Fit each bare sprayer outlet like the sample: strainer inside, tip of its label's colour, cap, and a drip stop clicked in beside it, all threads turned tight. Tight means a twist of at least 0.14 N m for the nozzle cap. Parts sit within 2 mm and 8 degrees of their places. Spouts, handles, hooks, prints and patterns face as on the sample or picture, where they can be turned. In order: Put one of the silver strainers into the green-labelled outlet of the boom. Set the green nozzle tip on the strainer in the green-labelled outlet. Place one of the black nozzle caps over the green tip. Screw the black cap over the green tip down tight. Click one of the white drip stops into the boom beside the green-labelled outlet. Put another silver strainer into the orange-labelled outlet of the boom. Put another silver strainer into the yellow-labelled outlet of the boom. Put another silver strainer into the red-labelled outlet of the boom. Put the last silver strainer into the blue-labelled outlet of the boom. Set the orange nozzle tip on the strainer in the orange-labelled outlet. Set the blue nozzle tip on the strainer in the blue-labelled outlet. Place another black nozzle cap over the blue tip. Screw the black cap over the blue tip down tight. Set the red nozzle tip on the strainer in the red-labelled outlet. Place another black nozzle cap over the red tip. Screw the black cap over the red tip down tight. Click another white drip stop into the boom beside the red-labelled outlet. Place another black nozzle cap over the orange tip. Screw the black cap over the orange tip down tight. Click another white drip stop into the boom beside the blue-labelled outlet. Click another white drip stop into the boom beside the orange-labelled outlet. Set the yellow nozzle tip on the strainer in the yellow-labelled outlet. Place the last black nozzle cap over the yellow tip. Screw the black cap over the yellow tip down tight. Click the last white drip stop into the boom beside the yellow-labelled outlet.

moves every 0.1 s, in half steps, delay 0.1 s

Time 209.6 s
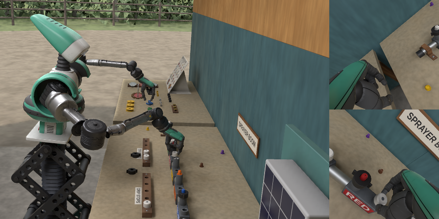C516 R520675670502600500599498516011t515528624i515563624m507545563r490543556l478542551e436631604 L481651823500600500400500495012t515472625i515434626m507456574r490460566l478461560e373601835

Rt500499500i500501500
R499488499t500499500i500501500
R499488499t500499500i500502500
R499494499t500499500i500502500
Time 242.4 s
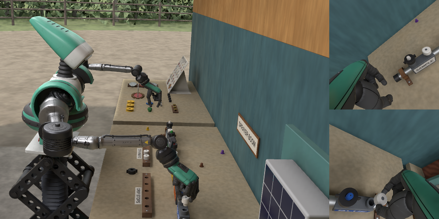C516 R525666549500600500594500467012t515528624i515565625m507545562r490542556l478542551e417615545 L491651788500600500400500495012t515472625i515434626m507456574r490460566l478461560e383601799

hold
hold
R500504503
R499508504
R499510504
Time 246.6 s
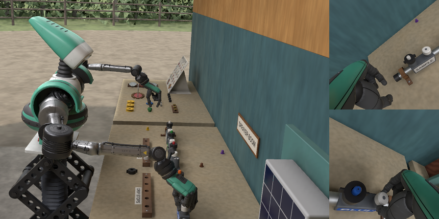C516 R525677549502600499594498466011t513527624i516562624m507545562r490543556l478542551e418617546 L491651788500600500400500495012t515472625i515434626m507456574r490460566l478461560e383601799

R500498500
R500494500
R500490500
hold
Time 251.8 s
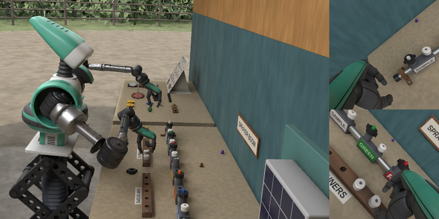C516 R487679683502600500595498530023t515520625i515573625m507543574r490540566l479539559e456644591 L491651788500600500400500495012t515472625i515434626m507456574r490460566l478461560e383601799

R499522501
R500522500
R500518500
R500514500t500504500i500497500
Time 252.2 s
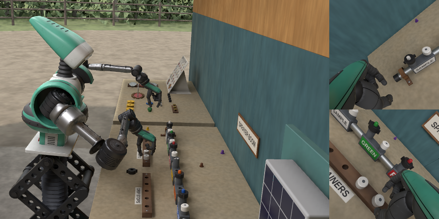C516 R487683683500600500595500530023t515520625i515573625m507543574r490540566l479539559e455646590 L491651788500600500400500495012t515472625i515434626m507456574r490460566l478461560e383601799

R499508501t500506500i500495500
R499504501i500495500
R500502500t500505500i500494500
R500502500t500505500i500494500
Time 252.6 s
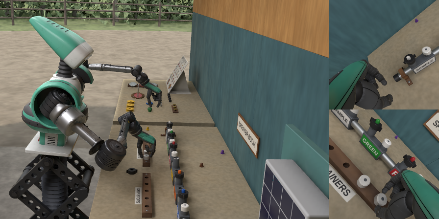C516 R487685683500600500595500530016t515525625i515569626m507543574r490540566l479539559e454646590 L491651788500600500400500495012t515472625i515434626m507456574r490460566l478461560e383601799

R500502500t499505500i500494500
R500502500t500504499i501496499
Rt501511497i502489497m500500498r500500498l500500498
Rt502518494i503482494m500500497r500500497
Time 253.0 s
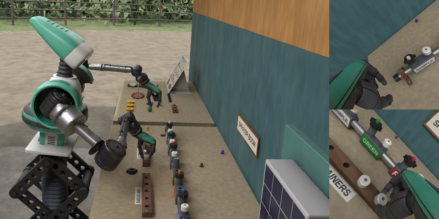C516 R487685683500600500595500530013t515527625i515566626m507543574r490540566l479539559e454647590 L491651788500600500400500495012t515472625i515434626m507456574r490460566l478461560e383601799

Rt502520493i503480493l501500497
Rt502521494i503479493m500500497r500500497
R500498500t502520494m500500497r500500497l501501497
R500486500m500500497
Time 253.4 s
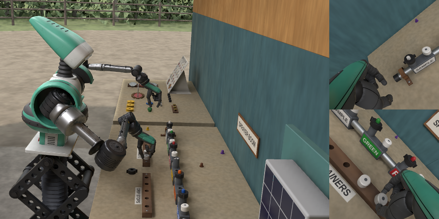C516 R487686683500600500595500530011t515528624i515565625m507543570r490540562l479539556e454647590 L491651788500600500400500495012t515472625i515434626m507456574r490460566l478461560e383601799

R500470500m500500497r500500497l500500498
R500444497m500500497l500500498
R501422493500502500500m500500497r500501497l500500498e521470503
R506408484499504501500e524460500
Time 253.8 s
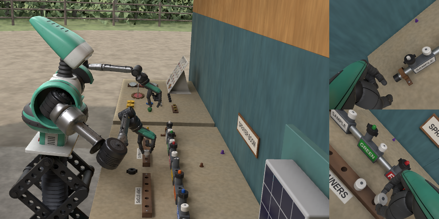C516 R487677683500600500595500530011t515528624i515565625m507543566r491540559l479540553e456645591 L491651788500600500400500495012t515472625i515434626m507456574r490460566l478461560e383601799

R511400472499506501500m500501497l500501498
R516400458500506500500r499501498
R518408447500506500500
R524418433500508500500
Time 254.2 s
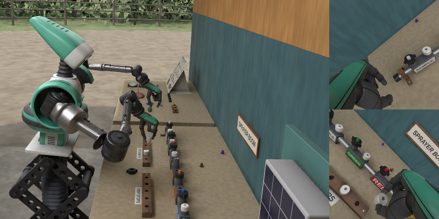C516 R489657676500600501597500526011t515528624i515565625m507544563r490542557l479541551e459637589 L491651788500600500400500495012t515472625i515434626m507456574r490460566l478461560e383601799

R530428425499508501500m500501499r500502499l500501500
R535442416499508501500
R537452410499508499500e472468438
R537464404499510499500
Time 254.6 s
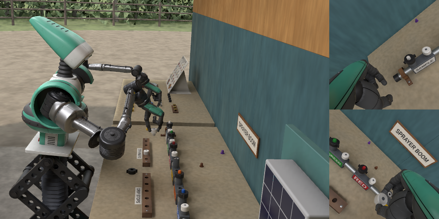C516 R496643660499600501598500520012t515528624i515565625m507545562r490543556l478542551e457630580 L491651788500600500400500495012t515472625i515434626m507456574r490460566l478461560e383601799

R537474402500510500500
R538488400499510501500
R539496399499510501500
R538506400500510500500
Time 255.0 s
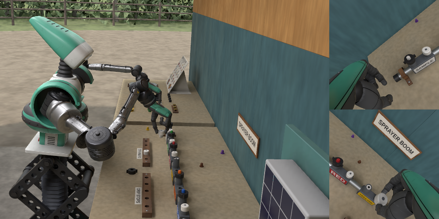C516 R503638642500600500599500514012t515528624i515565625m507545562r490543556l478542551e449626566 L491651788500600500400500495012t515472625i515434626m507456574r490460566l478461560e383601799

R538516400500508500500
R538526403500508500500
R538532403500510500500
R537542407500510500500
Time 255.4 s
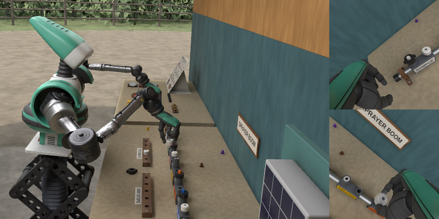C516 R512642618499600500600501507012t515528624i515565625m507545562r490543556l478542551e437624556 L491651788500600500400500495012t515472625i515434626m507456574r490460566l478461560e383601799

R534550410499508499500e453486472
R532560416500508497500
R528566423501508499500
R525568436500506500500
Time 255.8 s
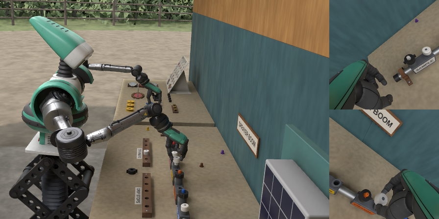C516 R519653599500600500600500501012t515528624i515565625m507545562r490543556l478542551e428621550 L491651788500600500400500495012t515472625i515434626m507456574r490460566l478461560e383601799

R521562449500506500500
R515548465500506500500
R509534478499506499500
R504516490
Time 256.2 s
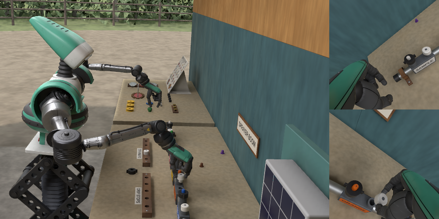C516 R523665589499600500600501497012t515528624i515565625m507545562r490543556l478542551e424623549 L491651788500600500400500495012t515472625i515434626m507456574r490460566l478461560e383601799

R500506497
hold
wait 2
R500502503
R499506507
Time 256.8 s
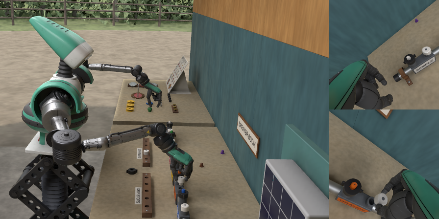C516 R523667589500600500600500496012t515528624i515565625m507545562r490543556l478542551e424623549 L491651788500600500400500495012t515472625i515434626m507456574r490460566l478461560e383601799

R499508507
R499510504
R499510504
R500510503
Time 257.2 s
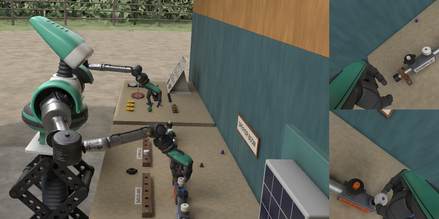C516 R523669590500600500600500496012t515528624i515565625m507545562r490543556l478542551e424624549 L491651788500600500400500495012t515472625i515434626m507456574r490460566l478461560e383601799

R499510501
R500510500
R500510500
R500510500
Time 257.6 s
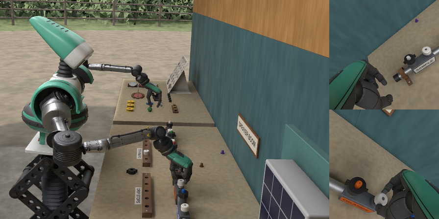C516 R523671590500600500600500496012t515528624i515565625m507545562r490543556l478542551e424624549 L491651788500600500400500495012t515472625i515434626m507456574r490460566l478461560e383601799

R500510500
R500510500
R500510500
R500510500
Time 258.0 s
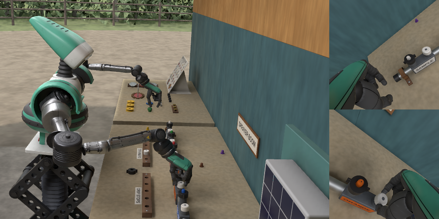C516 R523673590500600500600500496012t515528624i515565625m507545562r490543556l478542551e424625550 L491651788500600500400500495012t515472625i515434626m507456574r490460566l478461560e383601799

R500506500
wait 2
R500504500t504527490i505473489m500500501
R500508500t506540481i508462480r500499501
R500512500t506542479i509459478
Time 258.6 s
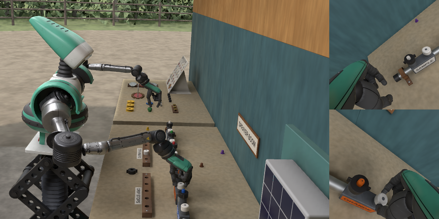C516 R523674590500600500600500496012t515528624i515565625m507545562r490543556l478542551e424625550 L491651788500600500400500495012t515472625i515434626m507456574r490460566l478461560e383601799

R500516500t506542479
R500520500i509459477r500501499
R500524500
R500528500
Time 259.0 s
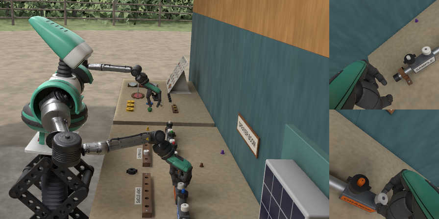C516 R523675590501600500600499496010t516530624i515565625m507545563r490543556l478542551e424625550 L491651788500600500400500495012t515472625i515434626m507456574r490460566l478461560e383601799

R500532500
R500536500
R500540500
R503544500
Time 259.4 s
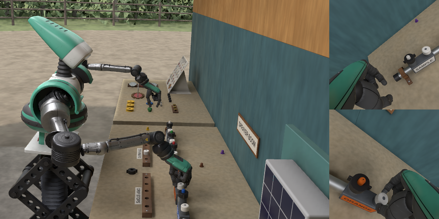C516 R523675590502600500600498496010t516530624i515565625m507545563r490543556l478542551e424626550 L490651788500600500400500495012t515472625i515434626m507456574r490460566l478461560e383601799

R503548500
R505504497500500500500
hold
R507500498500500500500
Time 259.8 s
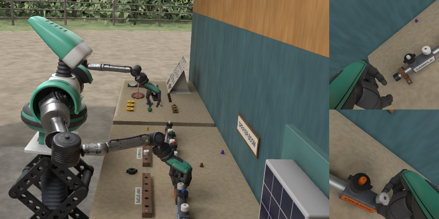C516 R523676590502600500600498496011t516529624i515564625m507545563r490543556l478542551e424626550 L490651788500600500400500495012t515472625i515434626m507456574r490460566l478461560e383601799

Rt504544478i508462479
hold
R504500498
hold
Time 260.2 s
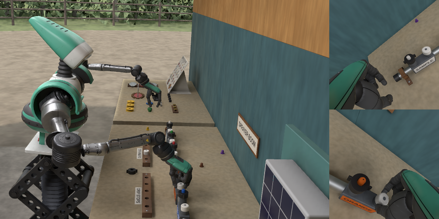C516 R523676590501600500600499496011t516528624i515563624m507545563r490543556l478542551e424626550 L491651788500600500400500495012t515472625i515434626m507456574r490460566l478461560e383601799

R501496499
R501494499
R500492500
R500490500
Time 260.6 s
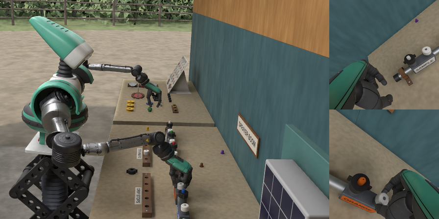C516 R523676590501600500600499496011t516528624i515563624m507545563r490543556l478542551e424626550 L491651788500600500400500495012t515472625i515434626m507456574r490460566l478461560e383601799

hold
hold
Rt502524492i504478492 L493496507500498500500
R500490500t500501500i500499500 L488494516500496500500
R500488500t500499500i500501500 L479506532500494500500
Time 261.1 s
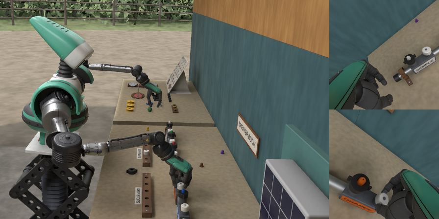C516 R523676590501600500600499496012t516528624i515564625m507545563r490543556l478542551e424625549 L491651789500600500400500494012t515472625i515434626m507456574r490460566l478461560e382601799

Rt500499500i500502500 L473528543500492500500
R499494501t500500499 L470556546500492500500
R499496501t500499499i500503500 L473576543500492500500
R500486500t499493499i499507500m500499504r500498503l500498502 L478588534500492500500
